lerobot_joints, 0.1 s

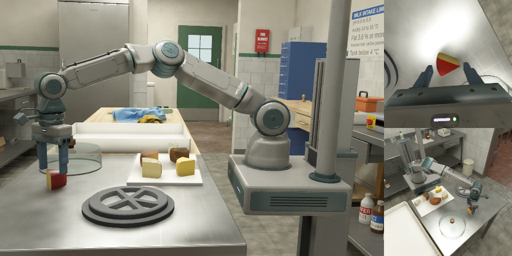R joints 2 58 39 60 -35 71 -25, 698 182 58, 0 0 -100, 85 -52 0, 70. Torso joints 518. Camera 356 1150 345, -4 -98 -17, -100 3 3
{"j1.pos": 2.1, "j2.pos": 58.4, "j3.pos": 39.2, "j4.pos": 60.4, "j5.pos": -34.7, "j6.pos": 71.5, "j7.pos": -25.0, "grip.pos": 64, "t1.pos": 517.9}

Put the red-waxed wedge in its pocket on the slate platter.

{"j1.pos": 1.7, "j2.pos": 59.7, "j3.pos": 38.5, "j4.pos": 60.7, "j5.pos": -35.1, "j6.pos": 69.8, "j7.pos": -24.7, "grip.pos": 61, "t1.pos": 517.8}
